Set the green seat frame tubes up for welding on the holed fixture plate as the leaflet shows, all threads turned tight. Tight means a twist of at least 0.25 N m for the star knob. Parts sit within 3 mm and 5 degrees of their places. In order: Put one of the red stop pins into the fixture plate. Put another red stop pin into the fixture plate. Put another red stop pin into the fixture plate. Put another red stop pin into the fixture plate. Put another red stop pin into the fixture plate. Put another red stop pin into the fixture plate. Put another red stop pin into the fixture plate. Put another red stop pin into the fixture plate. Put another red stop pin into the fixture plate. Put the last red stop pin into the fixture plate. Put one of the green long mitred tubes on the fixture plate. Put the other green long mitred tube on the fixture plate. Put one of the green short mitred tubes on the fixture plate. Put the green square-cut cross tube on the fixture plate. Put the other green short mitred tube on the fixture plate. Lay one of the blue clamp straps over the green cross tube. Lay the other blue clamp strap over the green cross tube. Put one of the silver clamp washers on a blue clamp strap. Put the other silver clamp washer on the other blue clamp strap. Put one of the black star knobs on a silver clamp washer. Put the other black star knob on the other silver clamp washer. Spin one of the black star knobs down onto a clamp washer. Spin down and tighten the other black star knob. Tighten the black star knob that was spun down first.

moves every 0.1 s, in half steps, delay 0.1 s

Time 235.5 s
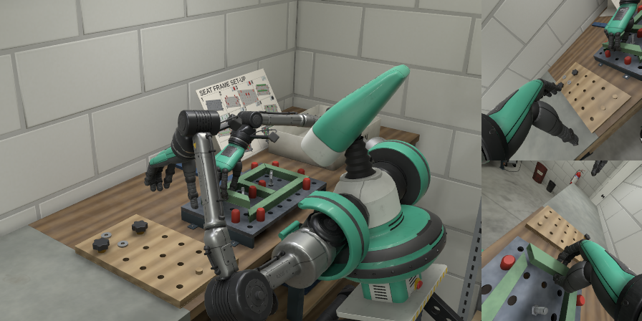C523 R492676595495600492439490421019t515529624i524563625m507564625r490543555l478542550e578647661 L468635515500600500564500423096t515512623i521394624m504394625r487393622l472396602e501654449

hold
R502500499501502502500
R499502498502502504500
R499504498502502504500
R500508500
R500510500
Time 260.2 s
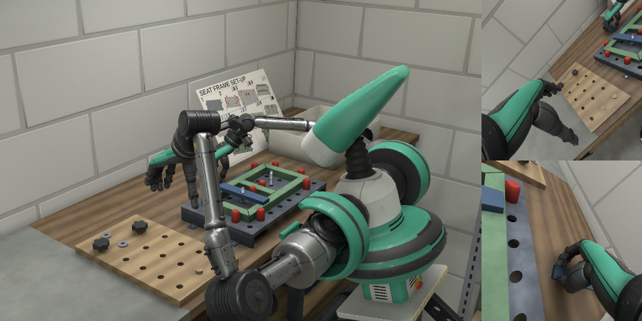C523 R480697660499600500402499479016t508532623i523560623m507565624r490543556l478541551e588654667 L468635515500600500564500423096t515512623i521394624m504394625r487393622l472396602e500654449

Rt509523492
R503516497t508515496i500498499m499493498r500499502l500499501
Rt507498500i501509501m499504500r500498507l501498505
R503514497t506486502i501515502m499511501r500498506
R503510497t507483502i501517502m499512501l500499504
R501494497t508480502i500513501m500511501r500500502
R500480504t507482501i500505500m500504500r500500502l500500502
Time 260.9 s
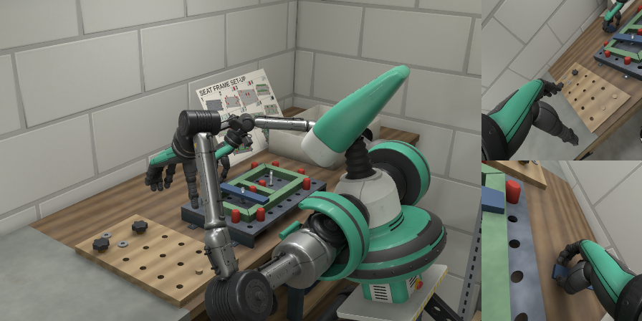C523 R481697660500600500402500479031t511527623i524573625m506574625r490541562l479539556e588654667 L468635515500600500564500423096t515512623i521394624m504394625r487393622l472396602e500654449

R487468530499490503500t502495500r500500502
R475478557499478503500t499502500m500499500r500500502
R470490570497472503500r500500502l500500502
R471500567497472503500
R480510548499480503500
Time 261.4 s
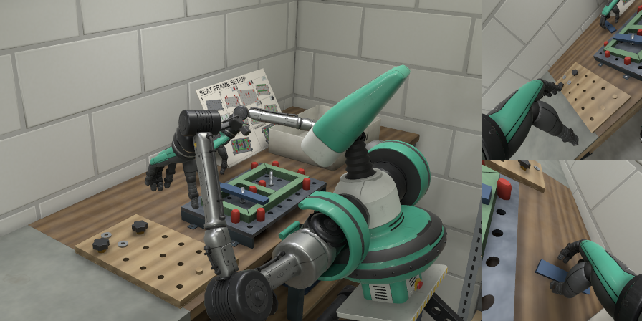C523 R476693670499600498406498466048t516515624i524578625m506578625r490541565l478539558e580655663 L468635515500600500564500423096t515512623i521394624m504394625r487393622l472396602e500654449

R489516529l501500501
R496510515
R498506505500500500500
hold
R500504500
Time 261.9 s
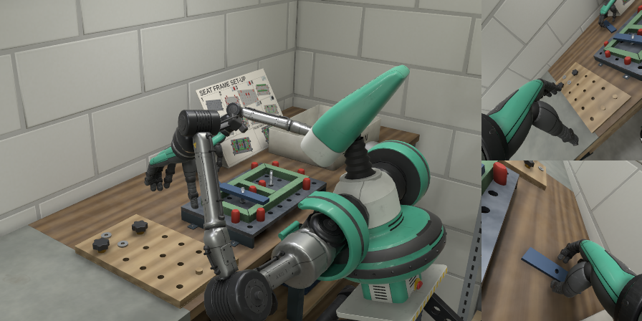C523 R473696677498600497409497458047t515516624i524578625m506578625r490541566l479539560e571656659 L468635515500600500564500423096t515512623i521394624m504394625r487393622l472396602e500654449

hold
hold
hold
R500502500501500502500
R500504500502502504500
R500508500
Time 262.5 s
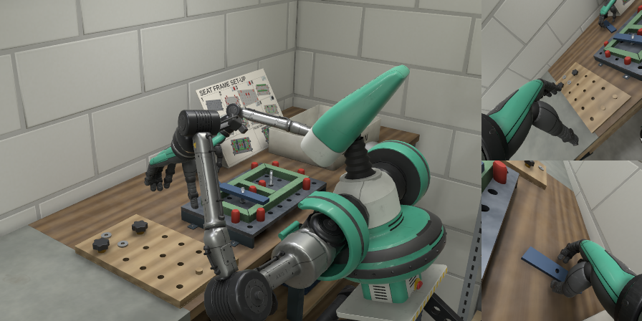C523 R473696677498600498409497458047t515516624i524578625m506578625r490541566l479539560e571657659 L468635515500600500564500423096t515512623i521394624m504394625r487393622l472396602e500654449

R500508500499502503500
R500508500e503498503
R500508500
R500508500
R500510500
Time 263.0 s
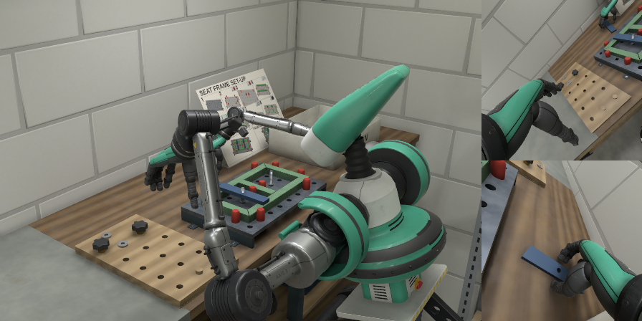C523 R473698678496600498409495459047t515516624i524578625m506578625r490541566l479539560e573657660 L468635515500600500564500423096t515512623i521394624m504394625r487393622l472396602e500654449

R500508500
R500500500t499501500
hold
hold
hold
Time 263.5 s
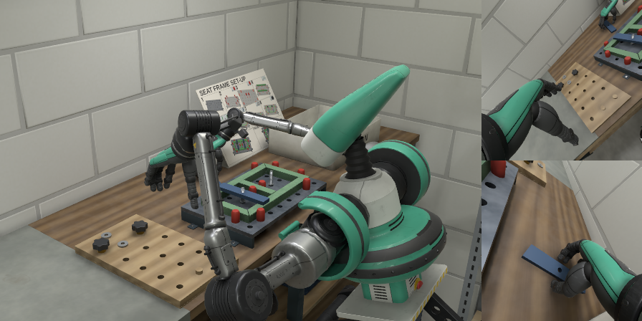C523 R473699678496600498409496459047t515516624i524578625m506578625r490541566l479539560e573658660 L468635515500600500564500423096t515512623i521394624m504394625r487393622l472396602e501654449

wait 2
Rt500503500i500496500m500497500
Rt500509500i500491500m500491500
Rt500511500i500488500m500489500
Rt500511500i500489500m500489500
Rt500508500i500495500m500496500
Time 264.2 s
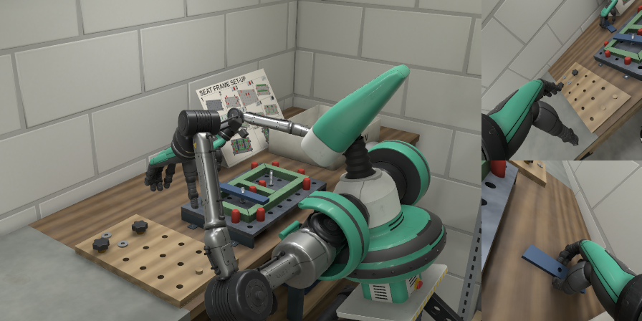C523 R473699678496600498409495459030t515524624i524569625m506569625r490541566l479539560e573658660 L468635515500600500564500423096t515512623i521394624m504394625r487393622l472396602e500654449

Rt501505499m500498499
Rt502516495i499492497m500493497r500500498l500500498
Rt503526491i498487496m500488495r500500497
Rt503527490i498486495m499487494l501500497
R500502500t503528490i498484495m499485494r500500497l501500497
Rr500500497
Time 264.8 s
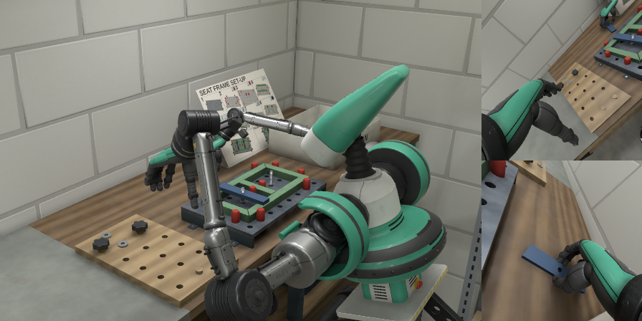C523 R473700678496600498409495459026t515526624i524567625m506567625r490541563l479539557e573658660 L468635515500600500564500423096t515512623i521394624m504394625r487393622l472396602e500654449

Rm500486495l500500498
Rr500500497l500500498
hold
Rr500501497l500501498
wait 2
R502490499r499501498l500501498
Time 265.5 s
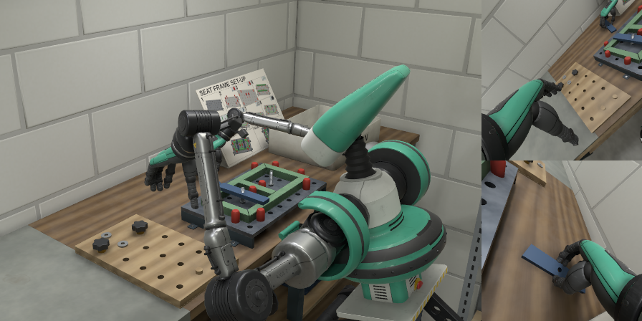C523 R473700678496600498409495459026t515526624i524567625m507567625r490541558l479540553e573658660 L468635515500600500564500423096t515512623i521394624m504394625r487393622l472396602e501654449

R502474499
R500446500
R501420497
R504400494
R511390491
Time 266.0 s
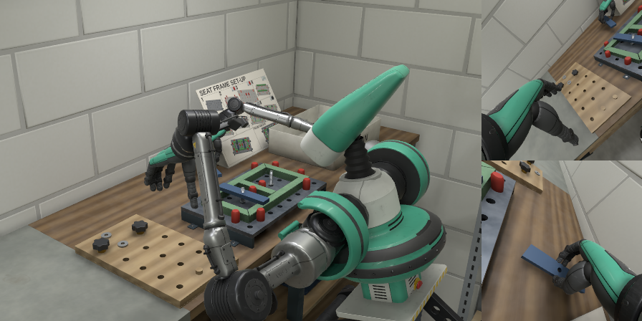C523 R473688678496600498409495459026t515526624i524567625m507567625r490542556l478541551e572654659 L468635515500600500564500423096t515512623i521394624m504394625r487393622l472396602e500654449

R531398480502494499500e519452505
R552416464502486499500e548466520
R573446453500480500500e570488535
R587472444500476500500e580504539
R593490439499474498500e581512534
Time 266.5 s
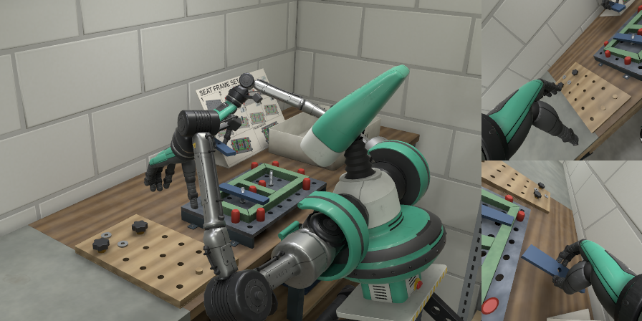C523 R485667669496600498414496449026t515526624i524567625m507567625r490542556l478541551e580645662 L468635515500600500564500423096t515512623i521394624m504394625r487393622l472396602e500654449

R593496437499474498500e577514527
R592500436499474498500e577514521
R592500436497474499500e568514516
R591498438497472499500e566510510
R586502443499472498500
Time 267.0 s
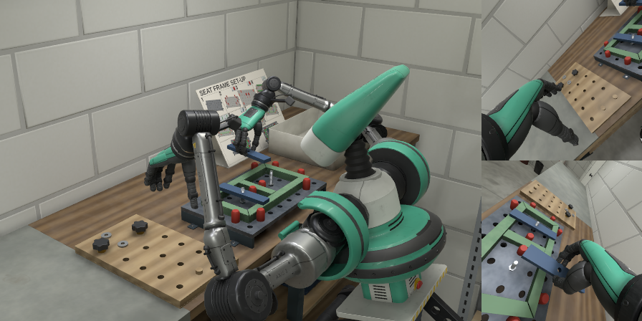C523 R509666651497600498429496430026t515526624i524567625m507567625r490542556l478541551e602648669 L468635515500600500564500423096t515512623i521394624m504394625r487393622l472396602e501654449

R574510450499476498500
R560520458499484498500
R539524474497492499500
R520524487
R508514494
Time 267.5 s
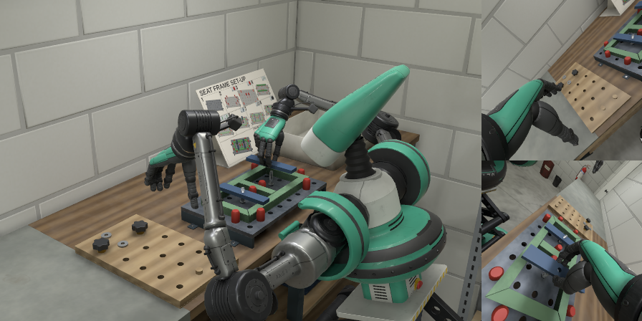C523 R525671640497600497440496420026t515526624i524567625m507567625r490542556l478541551e615652670 L468635515500600500564500423096t515512623i521394624m504394625r487393622l472396602e500654449

R503506497
hold
R500500500
R500498500
hold
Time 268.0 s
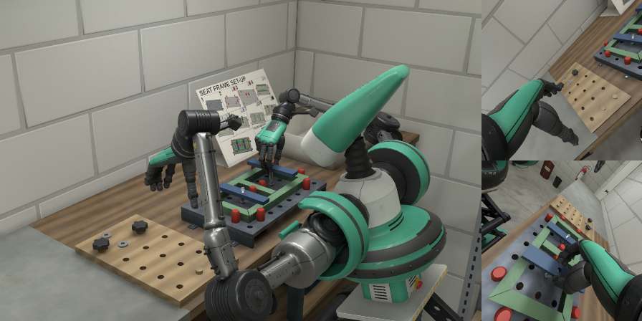C523 R525673640498600497440496420026t515526624i524567625m507567625r490542556l478541551e617653670 L468635515500600500564500423096t515512623i521394624m504394625r487393622l472396602e500654449

hold
R500496500
R500500500501502502500
R500504500
R500506500
R500506500
R500506500
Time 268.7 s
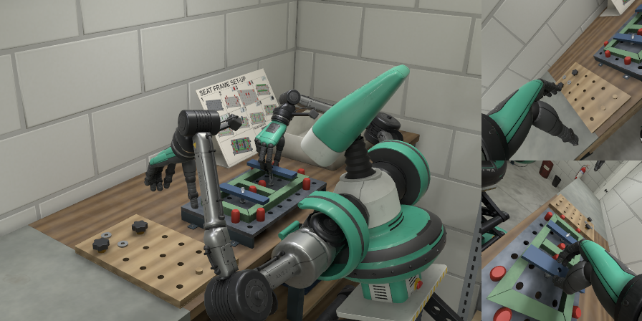C523 R525675640497600497439496421026t515526624i524567625m507567625r490542556l478541551e617654670 L468635515500600500564500423096t515512623i521394624m504394625r487393622l472396602e500654449

R502506499
R502506499
R502506499
R500506500
R500506500
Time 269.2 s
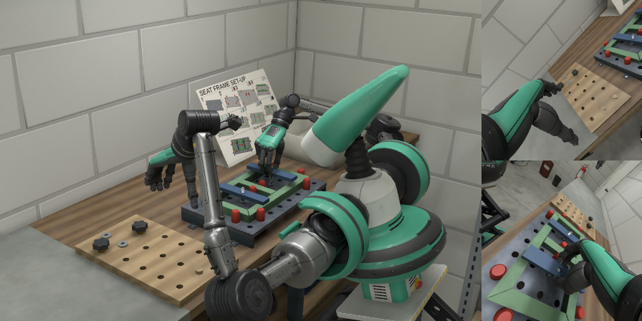C523 R525677640497600497440496420026t515526624i524567625m507567625r490542556l478541551e618654670 L468635515500600500564500423096t515512623i521394624m504394625r487393622l472396602e500654449

R499506498
R501506497
R502506499
R502506499
R502506499
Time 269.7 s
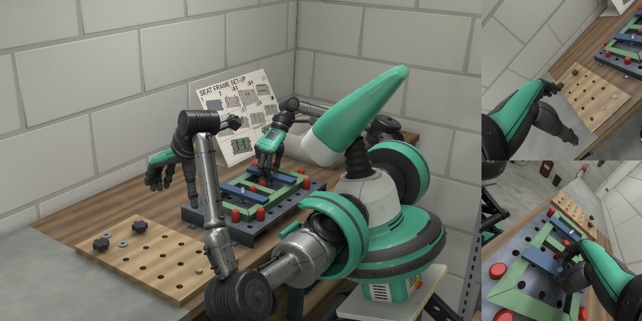C523 R525680640497600497440496420026t515526624i524567625m507567625r490542556l478541551e619655670 L468635515500600500564500423096t515512623i521394624m504394625r487393622l472396602e500654449

R500502500
R500498500
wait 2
R502500499t502515496i499492498m499492497
Rt500499500i500499500m500499500
R500498500i500501500m500501500
R500494500t500499500i500502500m500502500
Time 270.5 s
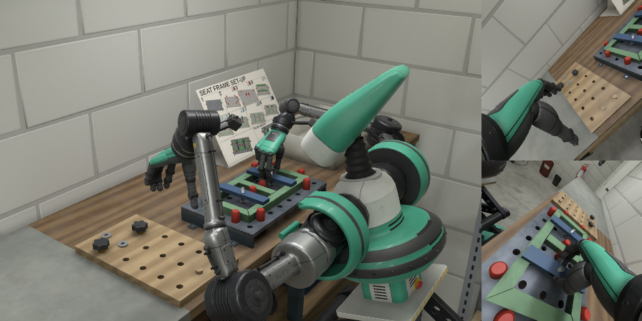C523 R525681640497600497440496420029t515524624i524567625m507568625r490542556l478541551e619656670 L468635515500600500564500423096t515512623i521394624m504394625r487393622l472396602e501654449

R500482500t500499500i500503500m500503500
R500464500t500498500i500503500m500503500e496484500
R495444498500502500500t500493500i500508500m500507500r500500503l500500502
R488430499500508500500i500506500r500499503l500499503
R477442497502520499500r500499507l500498506
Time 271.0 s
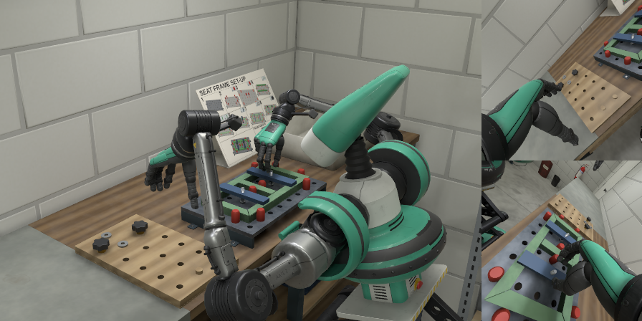C523 R524672640497600497438496421039t515520624i524574625m507574625r490542557l478541552e617653670 L468635515500600500564500423096t515512623i521394624m504394625r487393622l472396602e500654449

R468462497502530499500
R464476498500536500500l500500503
R464482498500538500500r500500502l501500502
R462482497502538499500r500500502l501500502e483478496
R459480496502536499500r500500502e476476495
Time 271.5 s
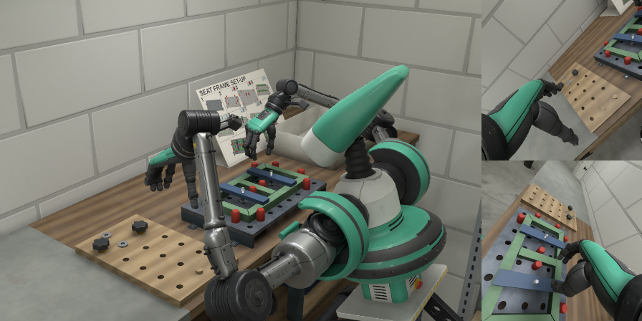C523 R515663640497600498418497443045t515516624i524576625m507576625r490541564l478539558e611648669 L468635515500600500564500423096t515512623i521394624m504394625r487393622l472396602e500654449

R456478495501536502500r500500502e473476494
R456480495501532502500e471476493
R464482498500524500500
R473486499500518500500
R487492499
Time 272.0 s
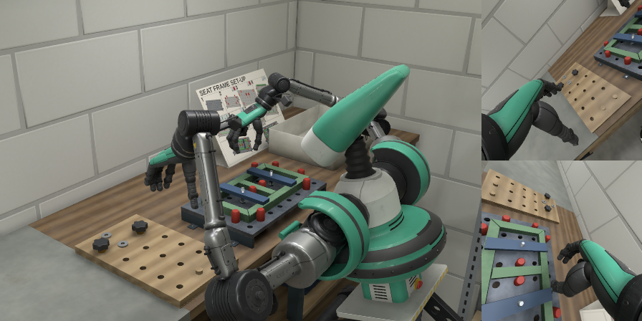C523 R504658639498600499405498468045t515516624i524576625m507576625r490541566l479539559e604642668 L468635515500600500564500423096t515512623i521394624m504394625r487393622l472396602e501654449

hold
hold
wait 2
R500502500 L500500500
Re502494499 L500502500e507496495
R500502500e505486498 Le517490488
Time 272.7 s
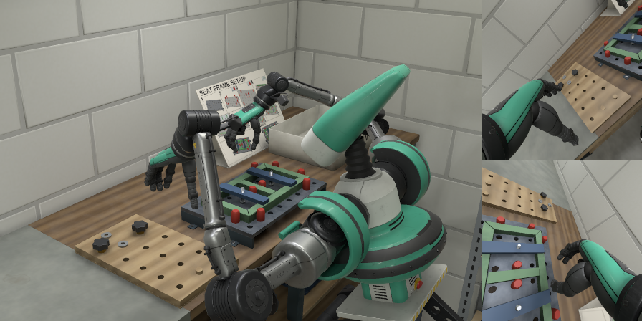C523 R503658639497600500405497470045t515516624i524576625m507576625r490541566l479539559e603641668 L468635515500600500564500423096t515512623i521394624m504394625r487393622l472396602e501654449

Re509480496 Le523482483
Re511476495 Le529476481
Re511472495 L500502500e532472477
Re512468493 Le533470477
Re512466493 Le536466478
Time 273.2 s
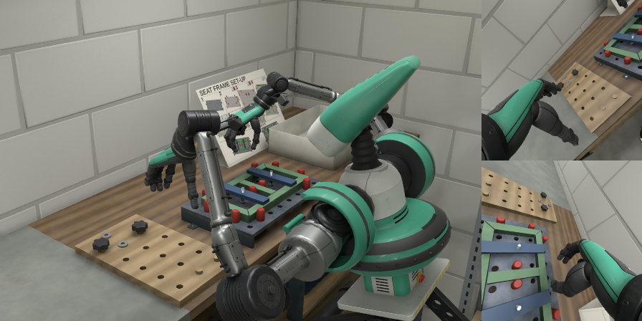C523 R503658639497600500405497470045t515516624i524576625m507576625r490541566l479539559e605636666 L468635515500600500564500423096t515512623i521394624m504394625r487393622l472396602e506649445

R500502500e510466493 L500500500e534466478
Re508472494 Le527468482
Re508472494 Le526472484
R498496501500502500500e507472495 L500498500e522472486
Re505480496 Le515478489
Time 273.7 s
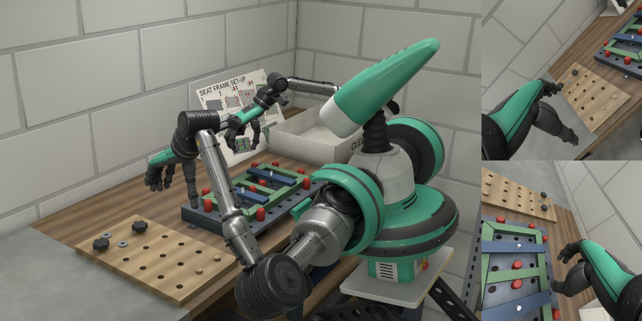C523 R503658639497600500405497470045t515516624i524576625m507576625r490541566l479539559e608627664 L468635515500600500564500423096t515512623i521394624m504394625r487393622l472396602e515640439

L500496500
R500498500e504492498 L500496500e507492497
hold
hold
hold
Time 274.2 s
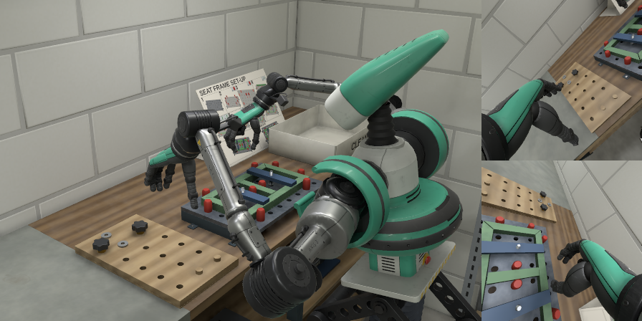C523 R503658639498600500404498471045t515516624i524576625m507576625r490541566l479539559e608624664 L468635515500600500564500423096t515512623i521394624m504394625r487393622l472396602e517636438

hold
hold
B499504500
B499511500
B498519500
B497527500
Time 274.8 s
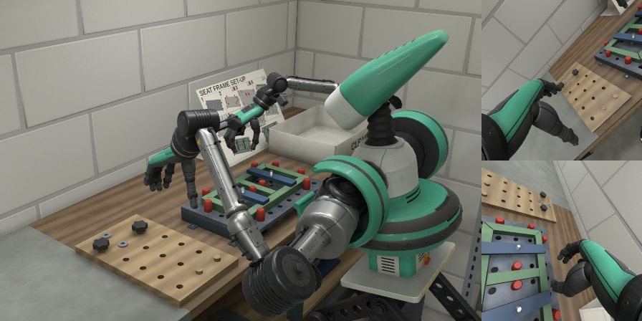C523 R503658638497600499404497471045t515516624i524576625m507576625r490541566l479539559e608624662 L467634514500600500564500423096t515512623i521394624m504394625r487393622l472396602e516636436

B496533499
B495539499
B495544500
B494548500
B494551499
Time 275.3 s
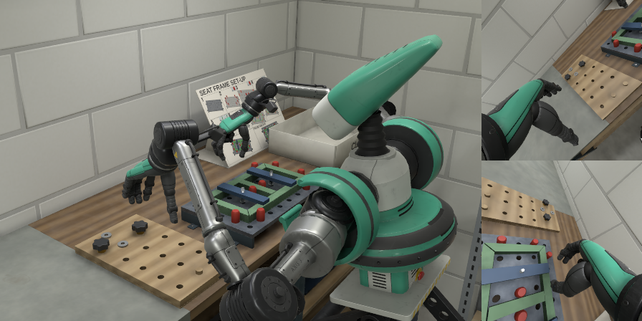C523 R493658622497600500404497471045t515516624i524576625m507576625r490541566l479539559e598624645 L458635497500600500564500423096t515512623i521394624m504394625r487393622l472396602e507636420

B494554499
B494556499
B493556499
B493555499
B494553500
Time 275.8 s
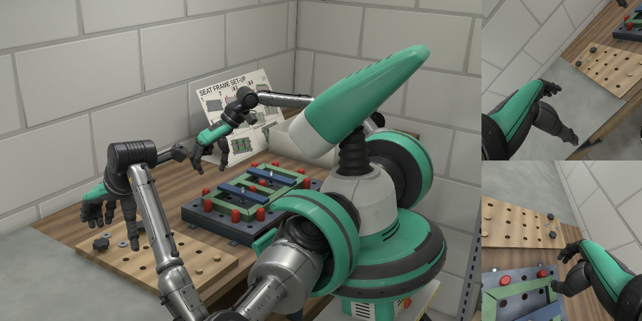C523 R478658596498600500404498471045t515516624i524576625m507576625r490541566l479539559e584624620 L443635472500600500563500423096t515512623i521394624m504394625r487393622l472396602e492636394

B494550500
R501500502 B494547500
B495542499
B496537499
B497530500
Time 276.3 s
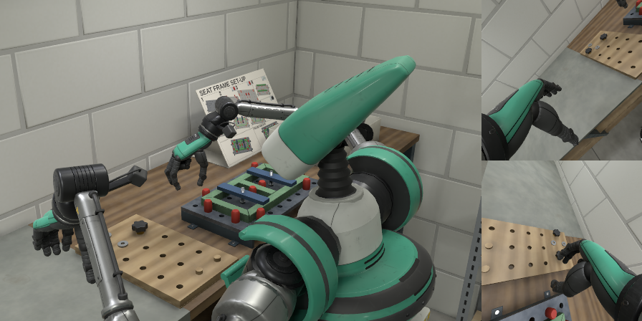C523 R465658572498600500404498472045t515516624i524576625m507576625r490541566l479539559e571624596 L429635448500600500563500423096t515512623i521394624m504394625r487393622l472396602e478636371

B497524500
B498517500
B499509500
hold
hold
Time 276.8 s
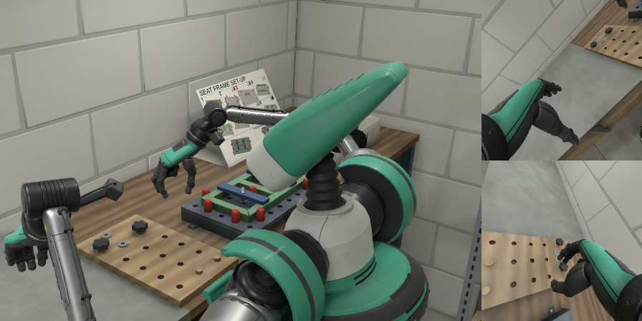C523 R459658562498600500404498472045t515516624i524576625m507576625r490541566l479539559e565624586 L423635438500600500563500423096t515512623i521394624m504394625r487393622l472396602e472636361

E499500
E485498
E457493
E422487
E392482
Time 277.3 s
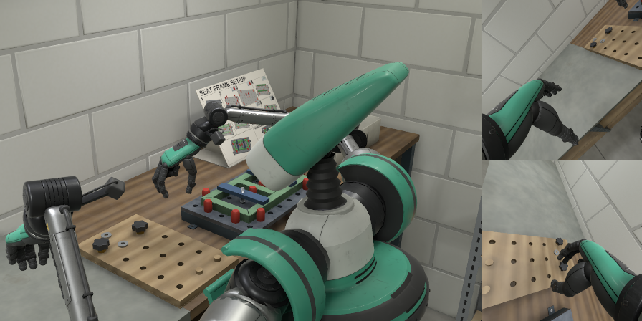C523 R460658563498600500404498472045t515516624i524576625m507576625r490541566l479539559e565624586 L424635438500600500563500423096t515512623i521394624m504394625r487393622l472396602e472636361

E374480
E372480
E387482
E417487
hold
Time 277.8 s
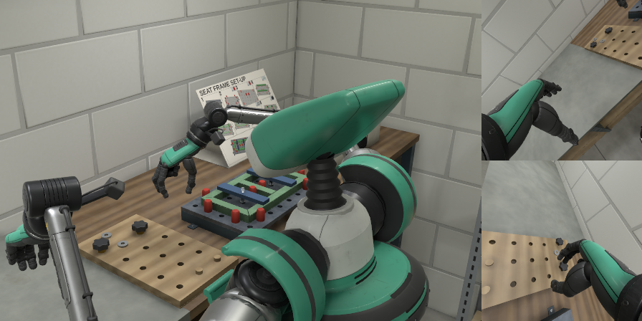C523 R460658563498600500404498472045t515516624i524576625m507576625r490541566l479539559e565624586 L424635439500600500563500423096t515512623i521394624m504394625r487393622l472396602e472636361

hold
hold
hold
hold
hold
hold
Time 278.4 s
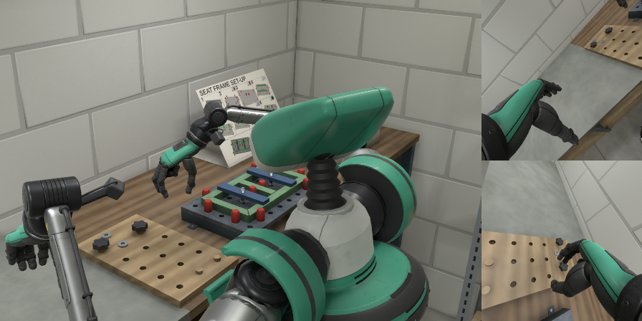C523 R460658563498600500404498472045t515516624i524576625m507576625r490541566l479539559e565624586 L424635438500600500563500423096t515512623i521394624m504394625r487393622l472396602e472636361

Ri499501500
Rt500495501i498507501m499493497
Rt500486501i496517501m498478483
Rt500477500i494521500m499469464
Rt500479499i494519499m500476457
Rt500484498i495514497m501490471
Rm501498483
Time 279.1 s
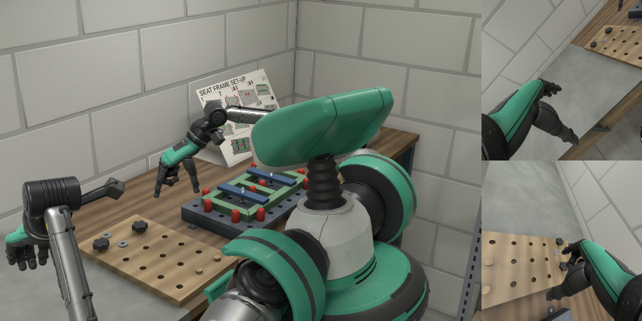C523 R460658563498600500404498472065t515493624i517601625m505544585r490541566l479539559e565624586 L424635438500600500563500423096t515512623i521394624m504394625r487393622l472396602e472636361

hold
hold
R484504499500506500500t500505501i500495501
R463510497500514500500t500511501i500490501
R444516493501524498500t500515501i500488501
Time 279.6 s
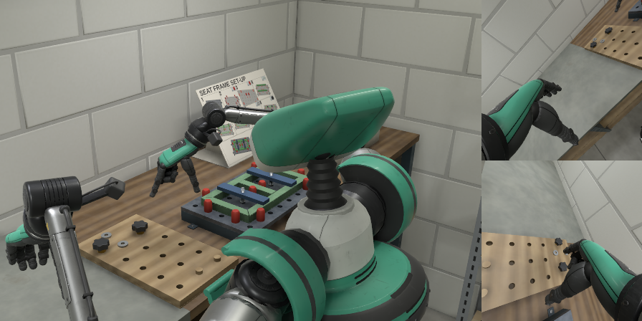C523 R457658563498600500403498475067t515491624i516601625m506544575r490541566l479539559e564624586 L424635439500600500563500423096t515512623i521394624m504394625r487393622l472396602e472636361

R429520492501530498500t500513497i500491500
R423520490500534500500t500511491i500490491
R425522491500538500500t500513483i499489486
R433518493502540501500i500489483
R439518495502540501500t500509490i501491489e439484468
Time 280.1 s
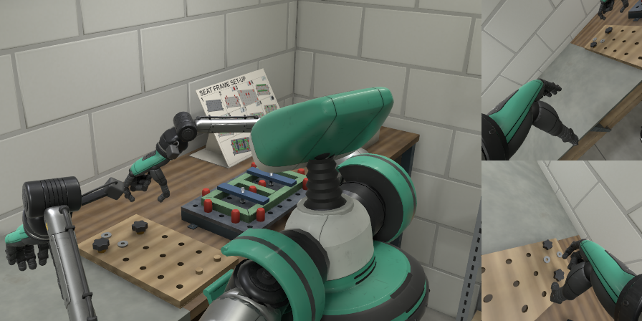C523 R438664561500600500400500505035t516513613i515581615m506544575r490541566l479539559e547622582 L423635438500600500563500423096t515512623i521394624m504394625r487393622l472396602e472636361

R440524496500538500500t499503499i500497500m500500499e440486464
R443536495500536500500t500500499i500500499e440502464
R453562496502526501500t501502499i501497498e450520472
R468588496502512501500t501508497i502490494m500500498r500500499l500500499e464536482
R482588498t500501499i500501499m500500501r500499500l500500501e480536491
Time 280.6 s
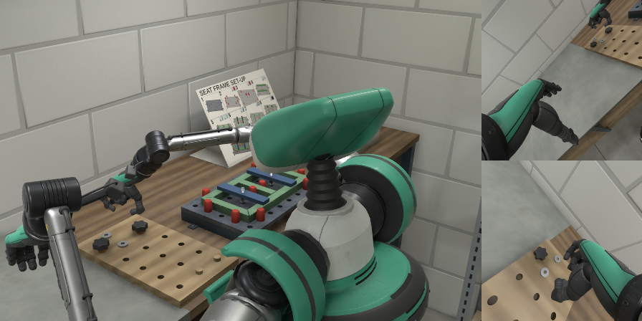C523 R424676559501600500406501533026t516518607i516575608m506544574r490541566l479539559e531622573 L423635438500600500563500423096t515512623i521394624m504394625r487393622l472396602e472637361

R496576501t500501500i500499500m500500501e490530497
R502552501t500498501i499504502r500500501
R502528501t500499500
R500516500500502500500
hold
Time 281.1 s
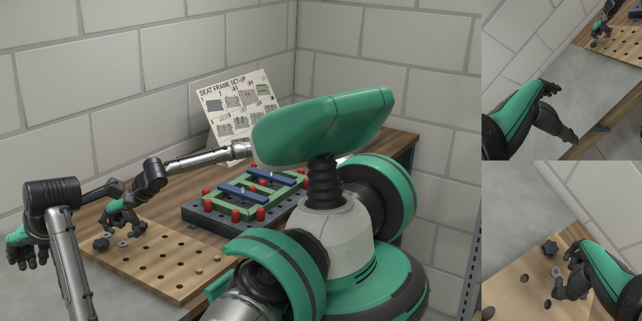C523 R423691559500600500406500533024t516520606i516574608m506544574r490540566l478539560e528629572 L424635438500600500563500423096t515512623i521394624m504394625r487393622l472396602e473636361

R500502500
R502502501
hold
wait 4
R499502502
R501506504499500502500
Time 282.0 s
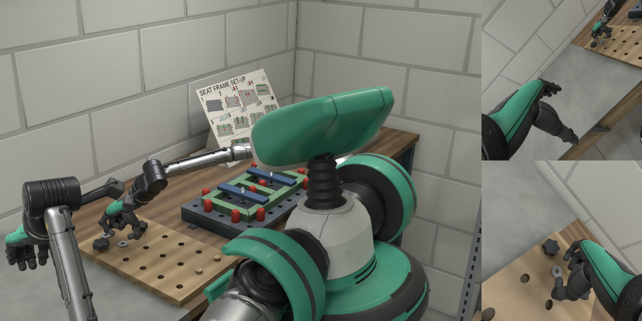C523 R423692559500600500406500534024t516520606i516574608m506544574r490540566l478539560e528629572 L423635438500600500563500423096t515512623i521394624m504394625r487393622l472396602e473636361

R501510503
R500510500
R500510500
R500508500
R500508500
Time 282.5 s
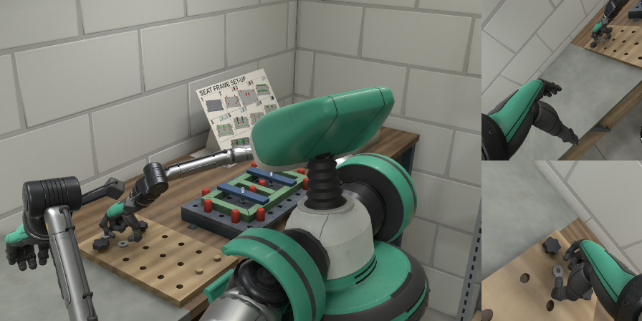C523 R423694560500600500406500534024t516520606i516574608m506544574r490540566l478539560e528631572 L424635439500600500563500423096t515512623i521394624m504394625r487393622l472396602e473636361

R501510498
R500510500
R500508500
R500508500
R500510500
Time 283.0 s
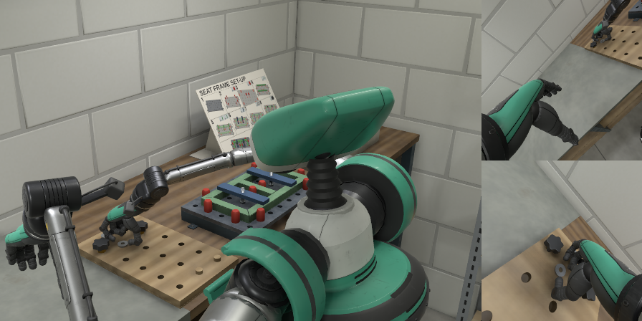C523 R423697560500600500406500534024t516520606i516574608m506544574r490540566l478539560e528632572 L423635438500600500563500423096t515512623i521394624m504394625r487393622l472396602e473636361

R500510500
R502510501
R502512501
R501498498
hold
